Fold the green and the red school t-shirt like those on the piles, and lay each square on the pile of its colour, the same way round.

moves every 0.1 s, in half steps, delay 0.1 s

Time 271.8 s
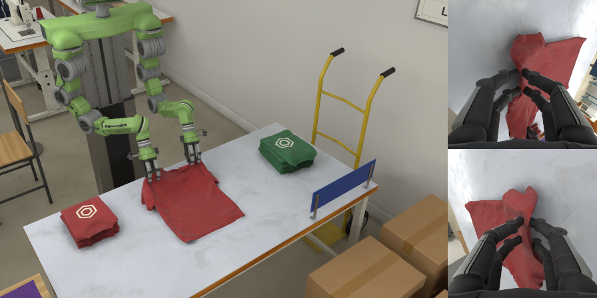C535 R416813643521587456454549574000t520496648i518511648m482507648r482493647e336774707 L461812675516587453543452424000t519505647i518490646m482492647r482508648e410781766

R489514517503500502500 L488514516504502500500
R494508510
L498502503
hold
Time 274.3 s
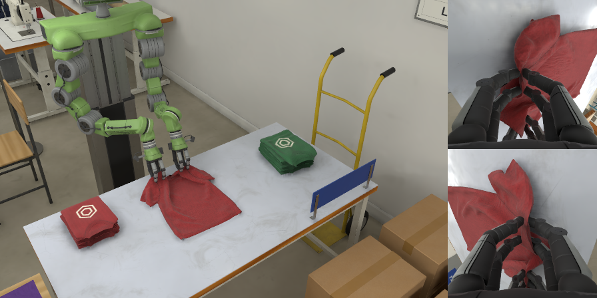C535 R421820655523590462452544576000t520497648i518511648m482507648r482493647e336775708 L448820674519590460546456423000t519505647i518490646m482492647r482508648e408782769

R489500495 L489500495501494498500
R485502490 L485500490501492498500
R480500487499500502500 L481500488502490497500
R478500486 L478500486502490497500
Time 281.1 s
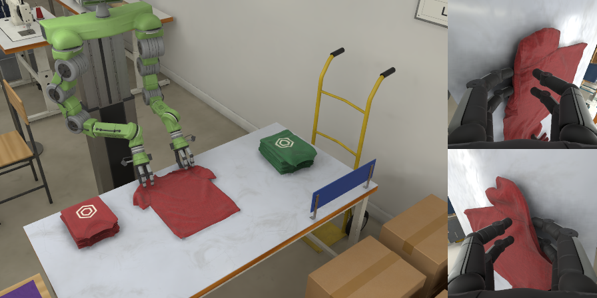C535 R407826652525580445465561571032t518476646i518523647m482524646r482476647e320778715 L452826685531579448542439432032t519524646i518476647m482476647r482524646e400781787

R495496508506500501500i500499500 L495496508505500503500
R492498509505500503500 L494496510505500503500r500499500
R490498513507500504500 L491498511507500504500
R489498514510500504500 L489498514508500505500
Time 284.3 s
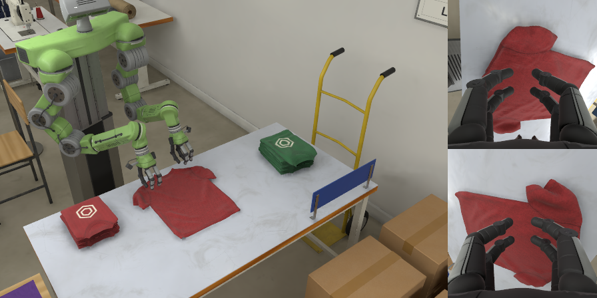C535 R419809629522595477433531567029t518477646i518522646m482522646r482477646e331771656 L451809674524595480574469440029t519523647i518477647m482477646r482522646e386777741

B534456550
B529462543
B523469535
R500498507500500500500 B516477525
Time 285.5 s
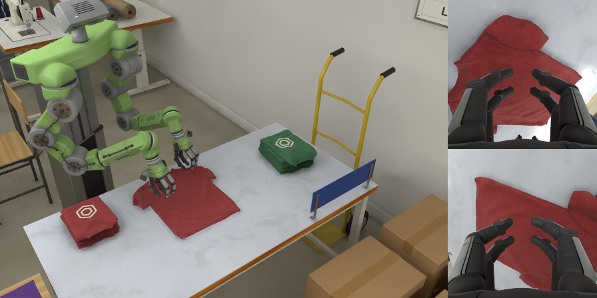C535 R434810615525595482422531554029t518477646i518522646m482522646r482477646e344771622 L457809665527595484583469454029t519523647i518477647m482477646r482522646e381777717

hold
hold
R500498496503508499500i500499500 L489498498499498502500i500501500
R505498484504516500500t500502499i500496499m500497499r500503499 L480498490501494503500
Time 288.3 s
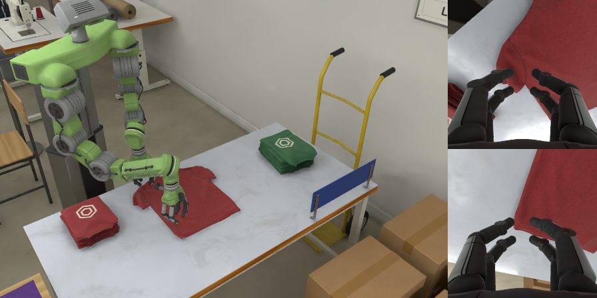C535 R449812580504600497560500580024t518480647i518520646m482520647r482480647e377769610 L407811637506600497600495508028t519523647i518478647m482477646r482522646e388775710

R511514483502536504500 L462518481503486507500
R510514485503536502500 L462518481503488507500
R507510488503528502500 L467516484501490506500
R503508492503520502500 L478512491500492504500
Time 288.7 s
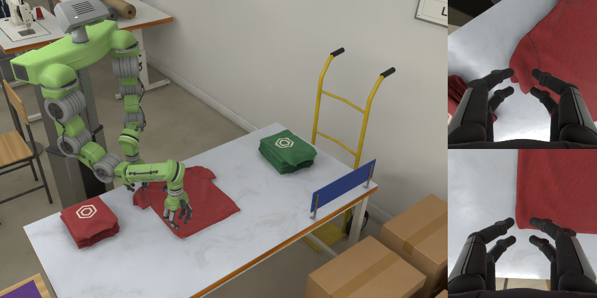C535 R451816577501600499578500562024t518480647i518520646m482520647r482480647e381769607 L399815633502600500599498517028t519523647i518478647m482477646r482522646e389776706

R499504497502512501500 L488506497
R499500502500504500500
hold
hold
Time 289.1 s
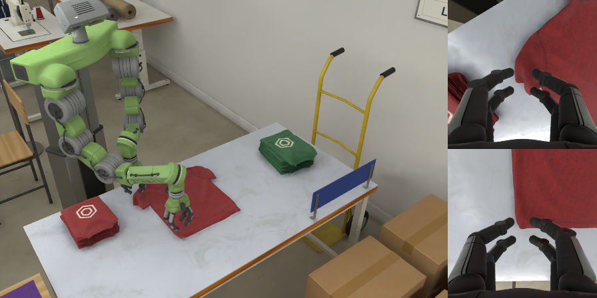C535 R451816576500600500581500558024t518480647i518520646m482520647r482480647e382769607 L398816632501600500598499519028t519523647i518478647m482477646r482522646e389776705

R498506499500496500500 L499508502
R498516499500494500500 L497518501
R498530499500490500500 L497528501502502501500
R496538500498488499500 L497536501
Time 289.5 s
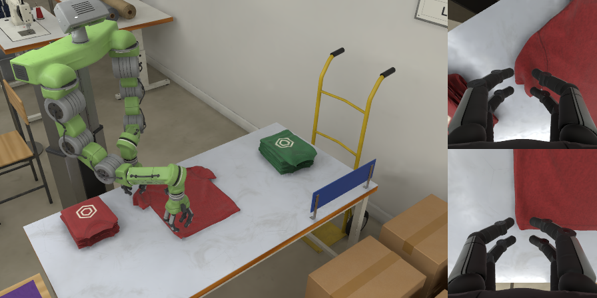C535 R451820576500600500579500562024t518480647i518520646m482520647r482480647e382770607 L397820632500600500598500518028t519523647i518478647m482477646r482522646e389778706

R496540500498490499500 L496542502
R497538501 L496540502
R499532502500498500500 L499532502499502502500
R499524502 L499522502
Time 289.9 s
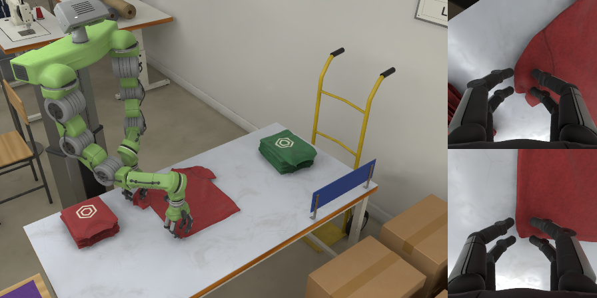C535 R451828576500600500576500565024t518480647i518520646m482520647r482480647e380772607 L397828632499600501599500517028t519523647i518478647m482477646r482522646e389781707

L499512502
R499502502
hold
hold
R499500502
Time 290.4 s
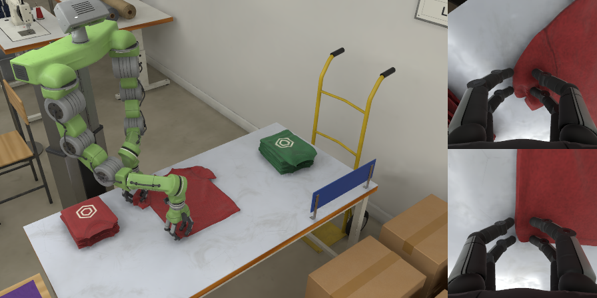C535 R451830576500600500576500566024t518480647i518520646m482520647r482480647e380773607 L397830632499600500599501517028t519523647i518478647m482477646r482522646e388781707

R499502502 L499502502r500500501
R499504502 L499506502
R499504502 L499508502
R499506502
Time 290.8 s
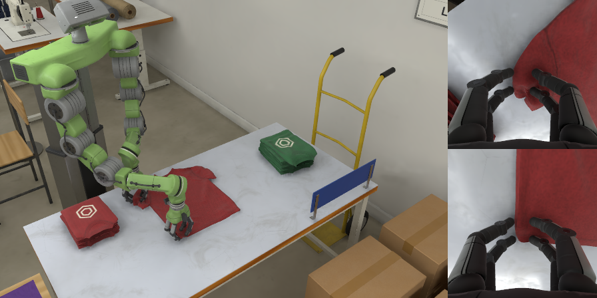C535 R451830576500600500575500566024t518480647i518520646m482519646r482480647e380773607 L397830632500600500599500517028t519523647i518478647m482477646r482521646e388781707

L499506502500500500500
Rm500502501 Lr500501501
Ri500502501m500503501
hold
Ri500503501 Lr500502501
Rm500504501
Rt500505500i500497501m500497501r500505500 Lt500495500i500505500m500505500r500496501
R501506503 L502506504
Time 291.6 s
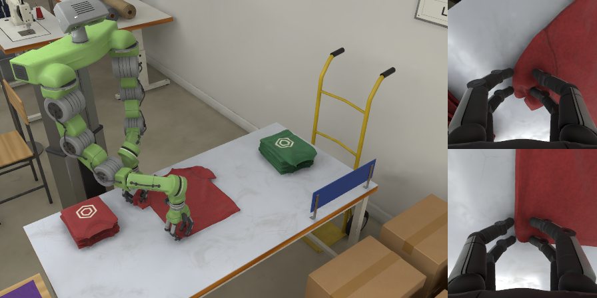C535 R451830576500600500575500566023t518480647i518519646m482519646r482480647e380773607 L397830632500600499599500517028t519522646i518478647m482477646r482521646e388781707

R502506504t500505500i500496501r500506500 L505506503t500495500i500505500
R501506506t500505500i500496500m500496500r500506500 L505506503t500495500i500505500m500505500r500496500
R500506504t500505500i500496501m500496501r500506500 L505506503t500495500i500505500m500505500r500496501
R501506503t500505500i500496501r500506500 Lt500495500i500505500m500505500r500497501
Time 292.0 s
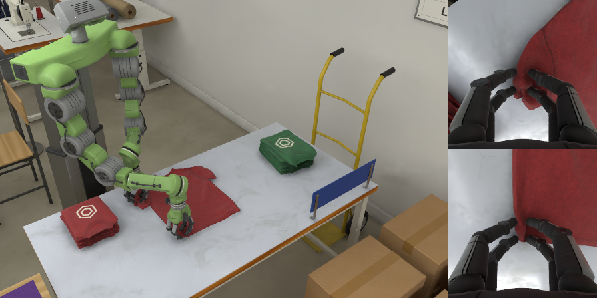C535 R452830577500600500575500566011t518486647i518513646m482513646r482487647e381773607 L398830632500600499599500517015t519515646i518484647m482483647r482515646e389781707

R500506504t500505500i500496501m500497501r500506500 L502506504t500495500i500505500m500505500r500497501
R500506504t500505500i500495500m500496500r500506499 L504506505t500495500i500505500m500505500r500497501
R500508504t500505500i500495500m500496500r500506499 L505506503t500495500i500505500m500505500r500497501
R501508503t500506499i500495500m500496500r500506499 Lt500495500i500506500m500505500r500497501
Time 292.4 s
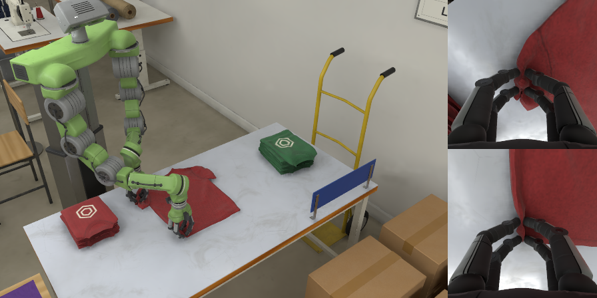C535 R453830577500600500576500566002t518491647i518509647m482509646r482492647e382773607 L400830632500600499599500517004t519509646i518489647m482489647r482510646e389781708

Rt500502499i500500501m500496500r500507499 L501506503t500495500i500506500m500506500r500497501
R499506502i500501500m500495500r500503499 Lt500495500i500507499m500506500r500497501
Rt500504498i500497499m500498499r500505498 Lt500499499i500508498m500507499r500496500
Rt500516492i500481490m500482490r500522488 Li500504498m500508499r500500501
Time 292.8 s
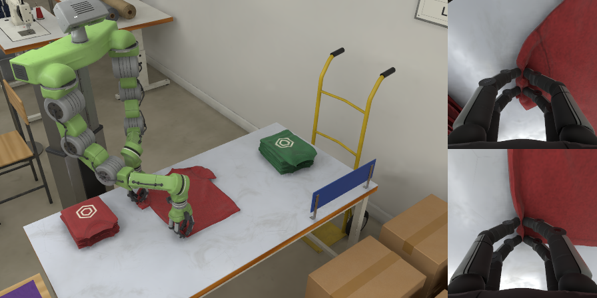C535 R453830578500600500575500566002t518491648i518509647m482508647r482491648e382772607 L400830632500600499599500517001t519508648i518491649m482491648r482508647e389781707

R497506501t500527484i500466478m500468478r500537475 Lt500491496i500513494m500512494r500491496
Rt500534478i500457467m500458468r500545464 L500508504t500478489i500529483m500529483r500475486
Rt500533478 Lt500468481i500542470m500541469r500461473
Ri500457468 Lt500466477i500546464m500544464r500458468
Rr500544465 Lm500544465
Lt500467478
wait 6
R497500501 L500496504503498499500
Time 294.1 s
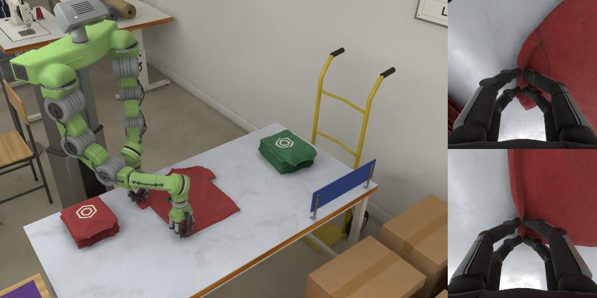C535 R453830578500600500575500566000t518492647i518508646m482508646r482493647e382772607 L400830632500600499599500517000t519507647i518492648m482493647r482508646e389781708

R497496501 L501486506
R499488502499502502500 L504472505502494501500
R502482504 L507460507501492503500
R503478507499502502500 L511456509499488502500
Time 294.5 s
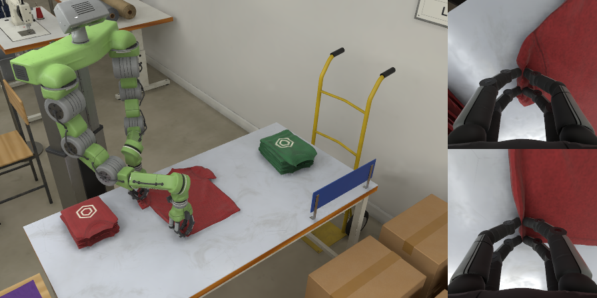C535 R454828578499600500576501565000t518492647i518508646m482508646r482493647e383772607 L401825633499600500598501521000t519507647i518492648m482493647r482508646e389780707

R505478508498502503500 L513458513499486502500
R507480507498502503500 L517460515498484503500
R509482508498502503500 L520462517498482503500
R509482508498504503500e510496499 L523464517498478503500e500476507
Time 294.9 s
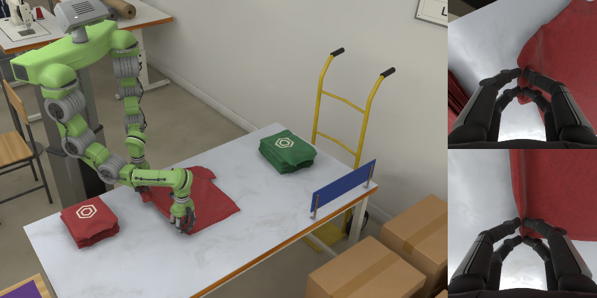C535 R455825579497600498577503564000t518492647i518508646m482508646r482493647e384770607 L404817636497600499595503530000t519507647i518492648m482493647r482508646e389778708

R509482508495504504500e509502501 L523468519500476504500e499472509
R510486511495504504500e511504502 L527472521500474504500e498474511
R511488512497504505500e511504502 L527476521499474506500e498480511
R511488509497504505500e514502500 L527480521499474506500e496480510
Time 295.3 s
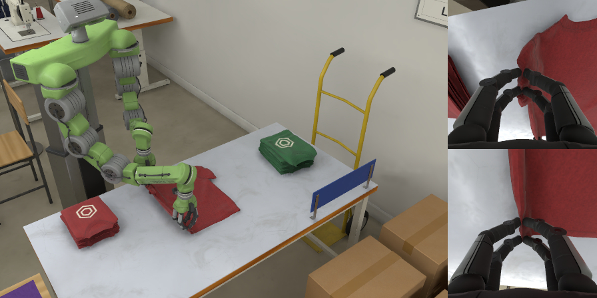C535 R457821581494600495579507561000t518492647i518508646m482508646r482493647e388770608 L410810640493600496587508549000t518507647i518492648m482493647r482508646e388772711

R511490509496502507500 L526484523499474506500e496482510
R513492510496502507500e515490502 L527486521500472504500e496484510
R511492509497504505500e513496501 L528490522500472504500e496484507
R511496509497504505500 L528496522499474506500e496486507
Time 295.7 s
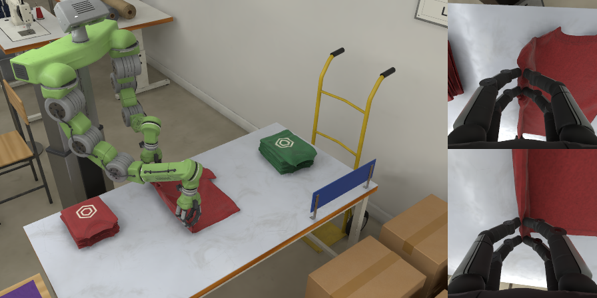C535 R460820583490599493579512560000t518492647i518508646m482508646r482493647e392769608 L416807644490599494577511563000t518507647i518492648m482493647r482508646e388769712

R513496510497504505500 L526496523500474507500
R511498509495504504500 L526500523501474506500
R508500510495504504500 L527504521501474506500
R510500511495504504500 L527508521500474507500
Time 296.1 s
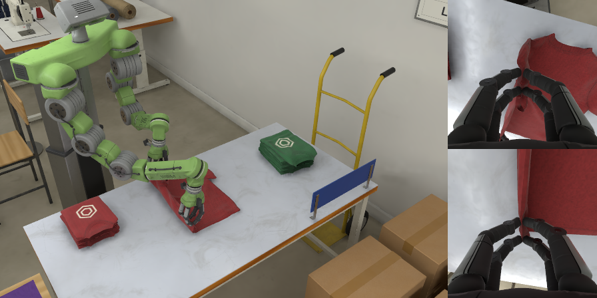C535 R462820584486599490581517556000t518492647i518508646m482507646r482493647e397767609 L422807649486599491561515578000t518507647i518492648m482493647r482508646e387767714

R511502509495504504500 L527512521500474507500
R511504509 L527516521501474506500
R511506509496502502500 L526520523501474506500
R508510510497504505500 L527526521501474506500
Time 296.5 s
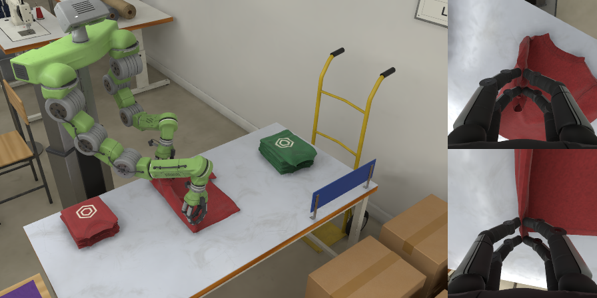C535 R465821586483598488582521554000t518492647i518508646m482507646r482493647e400765610 L428811654483598489544518588000t518507647i518492648m482493647r482508646e386769713

R509510508495504504500 L523530519500476507500
R507514507496502502500 L520534517501480506500
R506516506499502502500 L517538515501482506500
R504516505499502502500 L513540513502486504500
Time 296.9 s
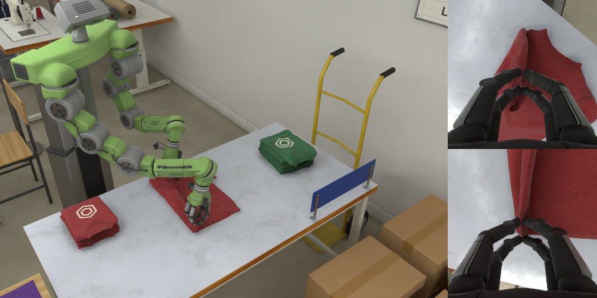C535 R467824588480597486582524552000t518492647i518508646m482507646r482493647e403763611 L433818657480597487528519594000t518507647i518492648m482493647r482508646e387773713

R504516505497502501500 L510540511501490503500
R502512504 L506534506500492500500
R499508502 L502524504500496500500
R498504499500500500500 L499512502
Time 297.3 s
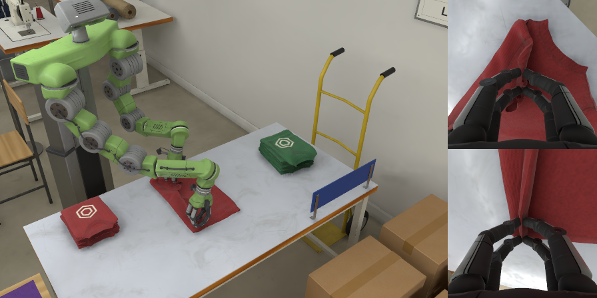C535 R468827588479597485582525551000t518492647i518508646m482507646r482493647e405762612 L435825659479597486522519596000t518507647i518492648m482493647r482508646e386776713

hold
hold
R497498501
Rt500532479i500458469m500459470r500544466 L499500502i500545465m500543466r500459470
R501498503499500502500t500523486i500468479m500470480r500533477 L500502504497498501500t501477486i500534477m500532478r500470481
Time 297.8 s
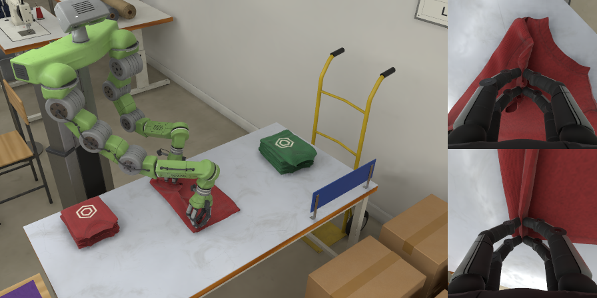C535 R468827588479597485582526551000t518492647i518508646m482507646r482493647e405762612 L435826659479597486523519596000t518507647i518492648m482493647r482508646e386776713

R502500504498500503500t500504495i500492494m500492494r500509493 L501504506495498504500t501498496i500509493m500507493r500493495
R504500505497500505500t500489499i500510500m500510500r500490499 L503502507495500504500t501513499i500489498m500488498r500512500
R504500505497500505500t500487500i500514501m500514501r500487500 L503502507498500503500t501516500i500485499m500485499r500516501
R504500505498500503500t500487501i500516502m500516502r500485500 L503500507498500503500t500516501i500482501m500483501r500518502
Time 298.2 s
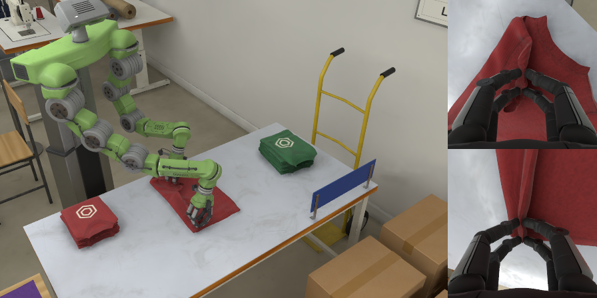C535 R469827589476596483581529550014t518484646i518514645m482513645r482487646e408759612 L436827660477596483521522595015t519517646i518486645m482485645r482515645e386776713

R504500505498500503500t500494501i500508501m500508502r500492501 L503500507497500505500t500506501i500491501m500491501r500509501
R506498506496500502500t500499500i500502500m500502500r500498500 L503498507i500498501m500498501r500502501
R506498506496500502500t500502500i500499500m500499500 L503498507498500503500t500498500i500501500
R506498506498500503500 L505500508498500503500r500498500
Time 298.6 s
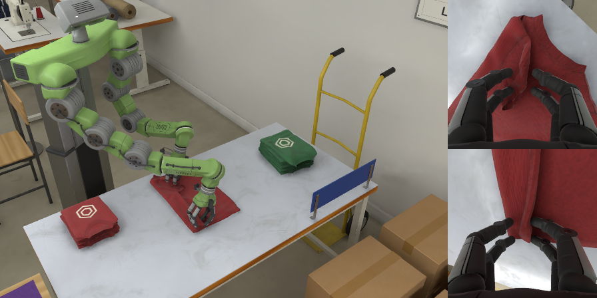C535 R470828590474595481581532549027t518478646i518522646m482521646r482479646e410757613 L437827661474595482521524595030t519523647i518477647m482477646r482524647e387776712

R507498507498500503500i500499500m500499500 L505500510498500503500i500501500
R508498510 L505500510
R510498511 L507500511
R511498509 L507498511
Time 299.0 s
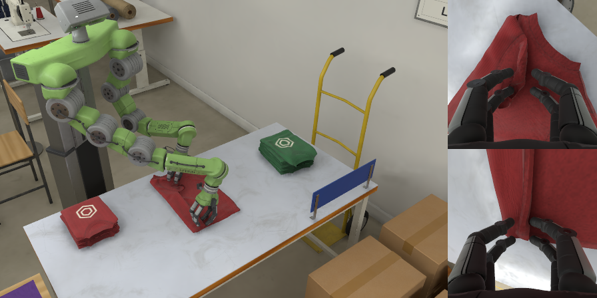C535 R473828592472594480580535549025t518480646i518521646m482520646r482479646e415751614 L438827663472594480520526594028t519522646i518478647m482477647r482522647e388776712

R511494509 L507496511
R509492508 L506494513500500500500
R508490510 L507492511
R508484510501500498500 L505486510501500498500
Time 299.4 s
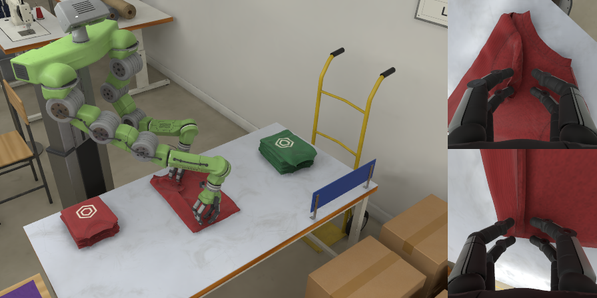C535 R475827594472594480580534549025t518480646i518521646m482520646r482479646e419746614 L440826666472594480520526594028t519522646i518478647m482477647r482522647e388775711

R509476508502500497500 L507476511502500497500
R507466507503500495500 L507466511503500495500
R506456506505500492500 L504456509505500492500
R502448504509500489500 L501448506507500488500
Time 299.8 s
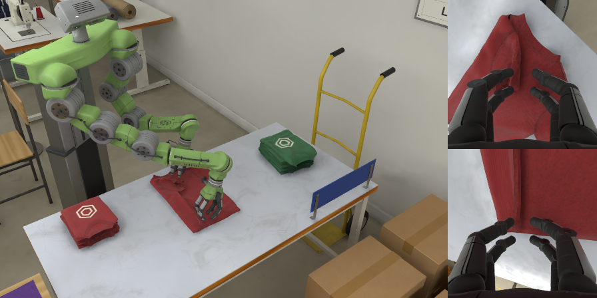C535 R478820596476595482581530550025t518480646i518521646m482520646r482479646e417749615 L442819668476595482521523595028t519522646i518478647m482477647r482522647e388772712

R499446502510500487500 L499448502510500487500
R497464501 L497466501
R497486501502500497500
L500498500500500500500
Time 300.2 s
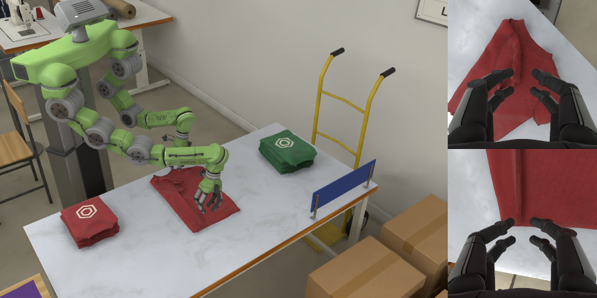C535 R478813596482597487583522551025t518480646i518521646m482520646r482479646e413752614 L442812669481597486522518596028t519522646i518478647m482477647r482522647e387769712

hold
B500501500
B503508497
R496498500 B509520491
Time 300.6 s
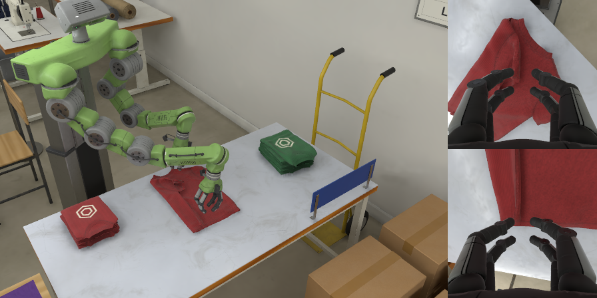C535 R479813596482597487583522551025t518480646i518521646m482520646r482479646e414752615 L443812669482597487523517596028t519522646i518478647m482477647r482522647e388769713

B515533485
B520544481
B523551478
L504502505500500500500 B524552477
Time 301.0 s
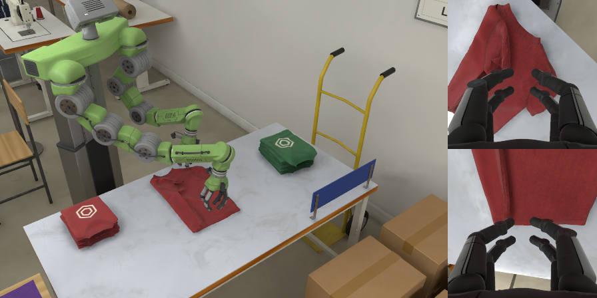C535 R489813602481597488586522546025t518480646i518521646m482520646r482479646e425752623 L457812676481597488528518594028t519522646i518478647m482477647r482522647e405769722

L499500502 B522548479
B518539483
B512527488
B505512494
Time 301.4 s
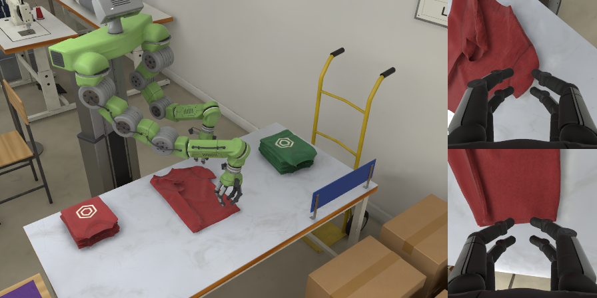C535 R500813607480597488588523542025t518480646i518521646m482520646r482479646e436753631 L473813684480597488532518593028t519522646i518478647m482477647r482522647e421769732

hold
hold
hold
hold
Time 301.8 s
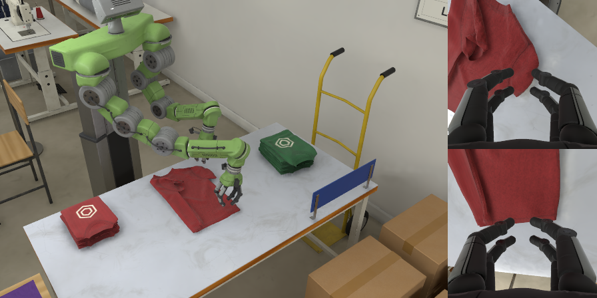C535 R499813606481598489588522542025t518480646i518521646m482520646r482479646e436753631 L471812682481598489533517593028t519522646i518478647m482477647r482522647e421769732

hold
hold
hold
hold
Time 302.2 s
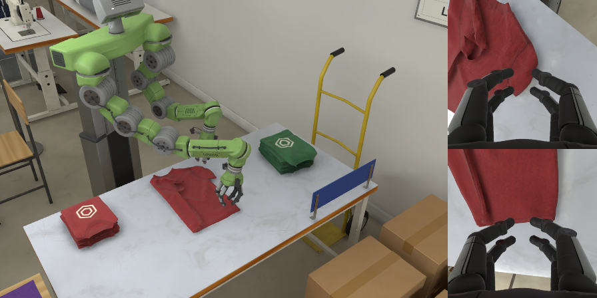C535 R500813607480597489588523542025t518480646i518521646m482520646r482479646e437752632 L472812683480597489533517593028t519522646i518478647m482477647r482522647e422769732

hold
hold
R501500506502498497500 L500502500502506497500t500501500i500499500m500499500r500501500
R507502511503498495500 L504504498501514494500
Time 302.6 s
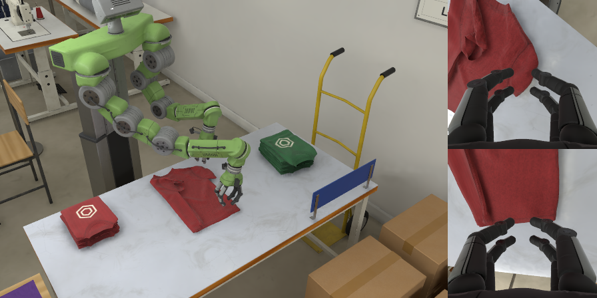C535 R500813607481598489588522542025t518480646i518521646m482520646r482479646e436753632 L472812683481598490534516592028t519522646i518478647m482477647r482522647e422769732

R511506516505496492500 L503504495502524489500e500494500
R513506520507494488500 L504506493504528486500
R514508523508494486500 L504508493505530484500
R515508521508494486500 L503508495505532484500
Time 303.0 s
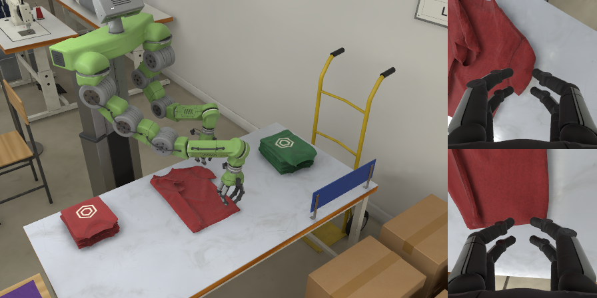C535 R503815611489599493588513546024t518480646i518521646m482520646r482479646e435755633 L474814682488599495553510584030t519523646i518477647m482477647r482523647e422768732

R517508522508494486500 L504506493503532483500
R515508521508494486500 L506508494502532485500
R513506517507494488500 L505506496503526488500
R509504513505496492500 L501504498503518492500
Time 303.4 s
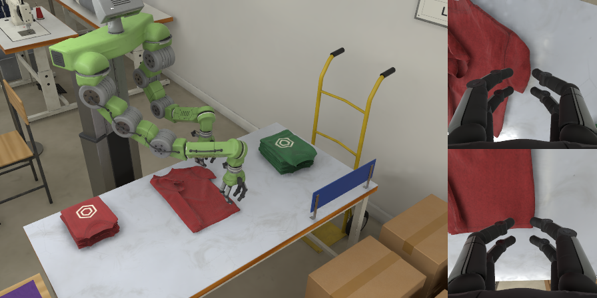C535 R507817616498600499586503551024t518480646i518521646m482520646r482479646e433757633 L475816681498600499571502571030t519523646i518477647m482477647r482523647e421769733

R503500507 L498502499500510496500
hold
R497498501501500498500
hold
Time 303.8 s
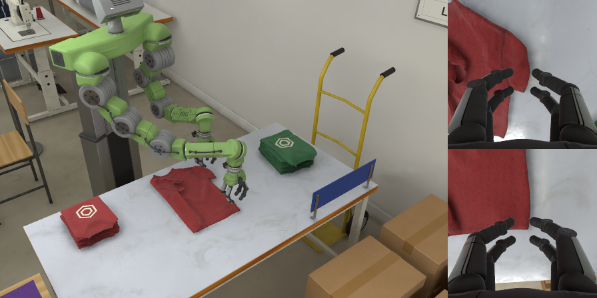C535 R508817616500600500586500551024t518480646i518521646m482520646r482479646e433758633 L475816681500600500574500567030t519523646i518477647m482477647r482523647e421769733

hold
R497506501 L499506502
R499516502500502500500 L500516504501498498500
R499528502 L500528504501496498500
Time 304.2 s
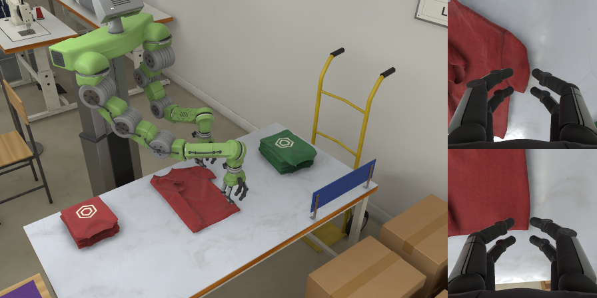C535 R508819617500600500586500551024t518480646i518521646m482520646r482479646e433758633 L475818681500600500574500568030t519523646i518477647m482477647r482523647e420770733

R499534502498504499500 L501534503500496500500
R497538501 L499538502
R497538501 L499538502
R498530499 L497532501
